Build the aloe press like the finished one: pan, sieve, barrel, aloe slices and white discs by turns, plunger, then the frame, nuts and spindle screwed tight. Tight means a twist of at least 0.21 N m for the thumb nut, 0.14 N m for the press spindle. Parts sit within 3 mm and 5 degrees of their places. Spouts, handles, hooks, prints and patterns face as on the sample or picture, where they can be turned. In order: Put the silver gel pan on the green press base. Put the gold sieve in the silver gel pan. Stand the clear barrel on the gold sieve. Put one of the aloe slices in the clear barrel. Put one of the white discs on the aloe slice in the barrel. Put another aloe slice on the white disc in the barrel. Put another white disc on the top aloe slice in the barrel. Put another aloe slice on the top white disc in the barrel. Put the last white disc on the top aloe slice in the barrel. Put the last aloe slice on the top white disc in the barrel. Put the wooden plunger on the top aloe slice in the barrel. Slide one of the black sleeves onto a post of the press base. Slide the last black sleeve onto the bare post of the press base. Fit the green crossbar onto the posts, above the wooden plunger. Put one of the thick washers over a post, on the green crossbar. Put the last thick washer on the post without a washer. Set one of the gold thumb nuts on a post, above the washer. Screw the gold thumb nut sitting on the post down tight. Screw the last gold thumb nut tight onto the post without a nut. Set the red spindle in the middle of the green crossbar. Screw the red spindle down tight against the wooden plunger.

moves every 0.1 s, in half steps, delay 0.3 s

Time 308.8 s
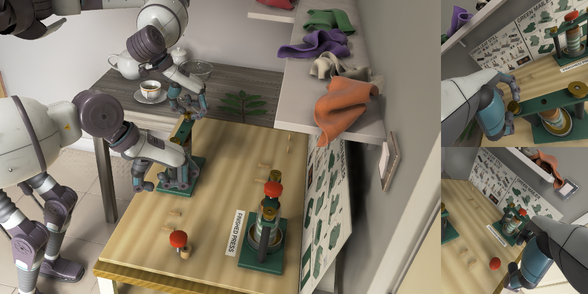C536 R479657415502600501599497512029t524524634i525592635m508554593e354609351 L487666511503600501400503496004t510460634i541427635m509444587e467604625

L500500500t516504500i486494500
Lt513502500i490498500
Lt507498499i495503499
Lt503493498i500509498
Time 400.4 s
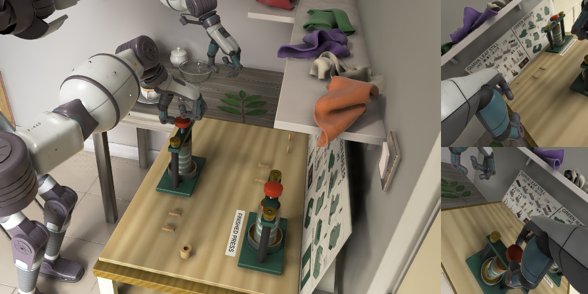C536 R483661492500600501598500521024t523528634i525589636m508556587e412620380 L514656566501600499416502555021t525471633i525413635m509445592e423599674

Rt483503500i516496500
Rt481506500i517492500
Rt487507499i510492499
Rt497508499i502492499
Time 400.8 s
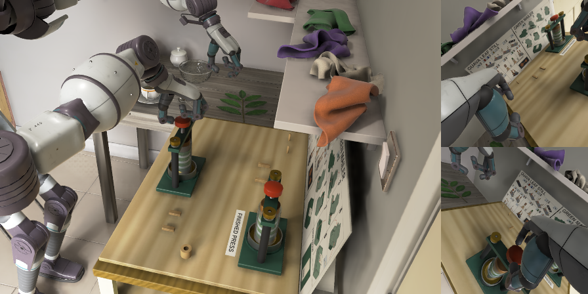C536 R483661493500600501598500522029t520525634i529592636m508556587e413620381 L514656567501600499416502555021t525471633i525413635m509445592e422599674

Rt504510499i496491498
Rt507510499i495490498
Rt508507499i496493498
Rt509506499i495495498
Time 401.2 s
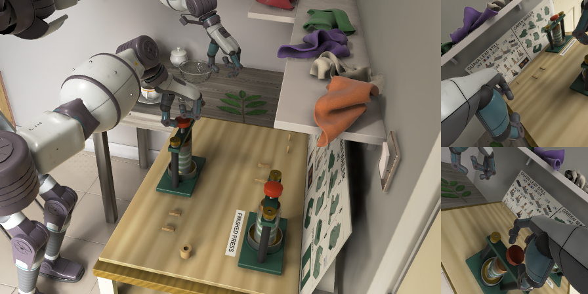C536 R483661493500600501598500522016t502533633i545583635m508556587e413620381 L514656567501600499416502555021t525471633i525413635m509445592e422599674

Rt510505498i493496497
Rt511504498i492496497
Rt512504498i491496497
Rt513504497i490494497
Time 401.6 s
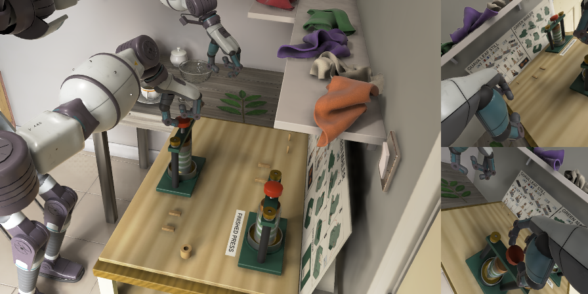C536 R483661493500600501598500521014t505534634i543581636m508556587e412620381 L514656566501600499416502555021t525471633i525413635m509445592e422598674

Rt513504496i491493496
Rt511505496i492491496
Rt509506496
Rt503497498i497500499
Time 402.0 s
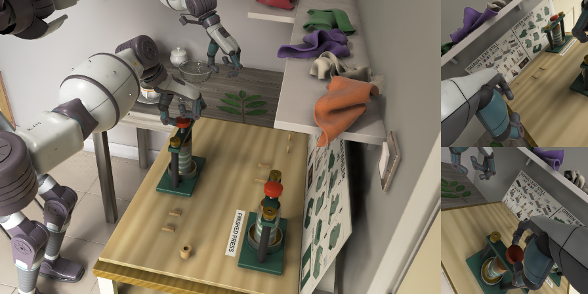C536 R483661492500600501598500521020t514532635i534588637m508556587e412620380 L514656566501600499416502555021t525471633i525413635m509445592e423599674

Rt501496499i500503500
Rt499497499i501504500
Rt494498500i507502500
R500502500t486501500i514498500
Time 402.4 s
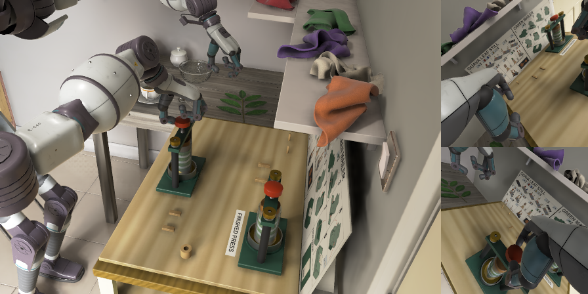C536 R483661492500600501598500521024t524528634i525589635m508556587e412620380 L514656566501600499416502555021t525471633i525413635m509445592e423599674

Rt481505500i517494500
Rt484507500i513493500
Rt493508500i506492500
Rt502509499i499491498
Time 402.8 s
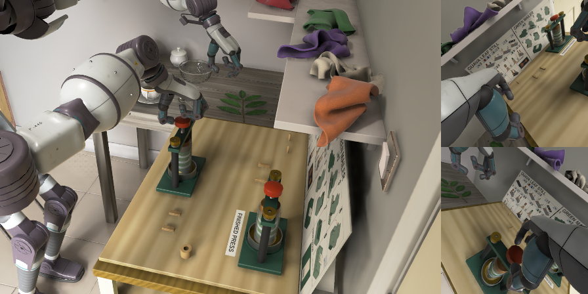C536 R483661493500600501598500522028t517525634i533591636m508556587e413620381 L514656567501600499416502555021t525471633i525413635m509445592e422598674

Rt507511498i495490497
Rt508507499i495493498
Rt508506499i495494498
Rt509505499i494495498
